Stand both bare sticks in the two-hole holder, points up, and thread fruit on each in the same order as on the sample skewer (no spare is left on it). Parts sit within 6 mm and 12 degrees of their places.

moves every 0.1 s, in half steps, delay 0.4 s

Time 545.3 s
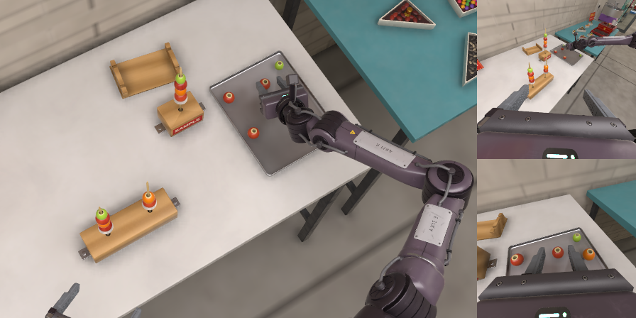C568 R551882459473555579594500533045e634818366 L467809306534555576593492464110e460801184

R496522513500500500497
R497518508
R499512506
R500506502
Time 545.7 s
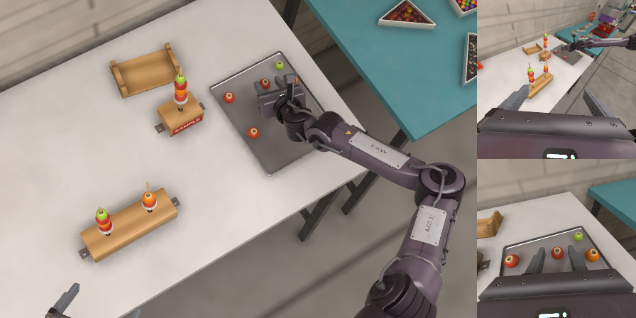C568 R550888462473555579594500533045e630823367 L467809306534555576593492464110e460801184

hold
R499498496500500500497
hold
R502498498500500500497
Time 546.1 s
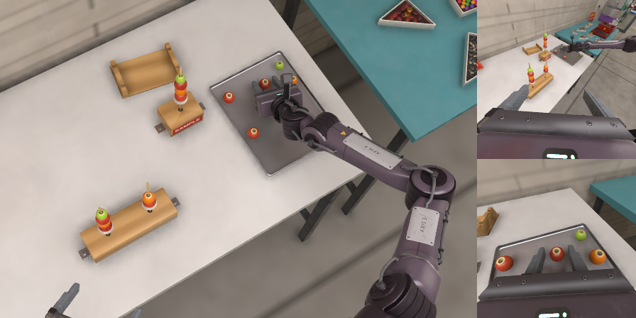C568 R549892465473555579594500533043e628826367 L467809306534555576593492464110e460801184

hold
R502498498500500500497
hold
R500496498500500500497
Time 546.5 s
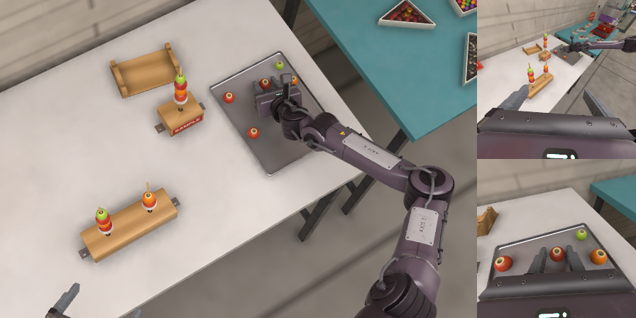C568 R549892465473555579594500533036e627826367 L467809306534555576593492464110e460801184

hold
R502496498500500500497
R501498496
R501492496500500500497
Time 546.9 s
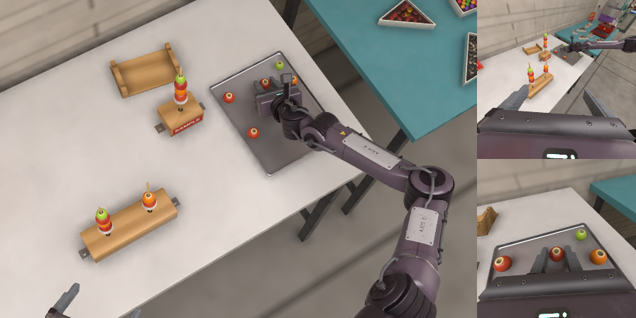C568 R549892465473555579594500533030e627826367 L467809306534555576593492464110e460801184

R502476498
R500458498
R499444496
R495440493
